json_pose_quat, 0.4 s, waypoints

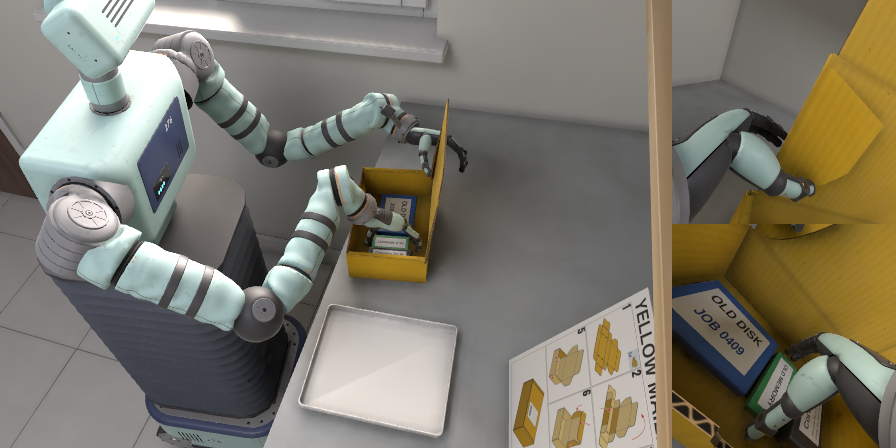R 511 43 12, 3 0 -100, 100 1 3, 81, tips 13 -13 102, 18 91 103, 4 92 104. L 609 170 116, 34 -88 -31, -93 -36 0, 58, tips 15 -3 104, 18 -73 105, 3 -73 105. Base. Camera 615 -694 952, -19 63 -76, 98 18 -9
{"right": {"position": [0.511, 0.043, 0.012], "rotation": [0.011, 0.704, 0.710, 0.011], "gripper": 0.081, "thumb": [0.013, -0.013, 0.102], "index": [0.018, 0.091, 0.103], "middle": [0.004, 0.092, 0.104]}, "left": {"position": [0.609, 0.170, 0.116], "rotation": [0.330, 0.668, -0.459, 0.484], "gripper": 0.058, "thumb": [0.015, -0.003, 0.104], "index": [0.018, -0.073, 0.105], "middle": [0.003, -0.073, 0.105]}, "base": [0.000, 0.000, 0.000]}

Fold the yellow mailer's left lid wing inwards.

{"right": {"position": [0.511, 0.043, 0.005], "rotation": [0.007, 0.705, 0.710, 0.006], "thumb": [0.014, -0.011, 0.103], "index": [0.018, 0.092, 0.103], "middle": [0.003, 0.092, 0.105]}, "left": {"position": [0.584, 0.183, 0.117], "rotation": [0.352, 0.639, -0.547, 0.410], "gripper": 0.053, "thumb": [0.014, -0.008, 0.104]}}
